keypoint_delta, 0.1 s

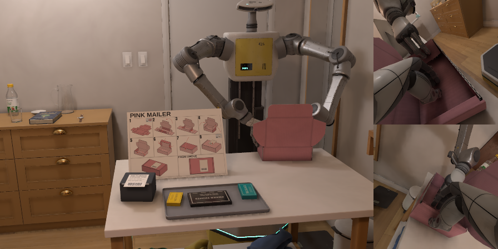R 362 577 1829, 14 99 0, 99 -14 -6, 31, tips 15 26 134, 26 72 135, 7 74 135, -11 44 70. L 498 616 1805, -1 100 1, 100 1 -3, 15, tips 17 -38 132, 25 -70 134, 6 -69 134, -11 -44 70. Base. Camera 633, -1 25 97, 100 2 0

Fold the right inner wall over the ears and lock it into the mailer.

R481506502550495496513491499t499508499i499495499m500497499r500500498 L502511501514500499494502500t498508502i500499501m500498501r500500499 B500500500
